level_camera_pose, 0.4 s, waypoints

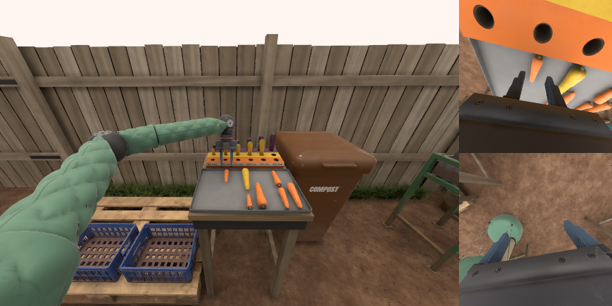R 667 206 139, 0 100 0, 98 0 -21, 110. L -18 426 702, 0 94 -35, 100 0 -1, 41. Base. Head 12 27. Camera 500, 0 46 89, 100 0 0
R667551285500600500598500479110 L496607425500594465600500499041 B500500500 E500500

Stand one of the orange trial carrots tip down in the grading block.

L495619425500593464600500499041
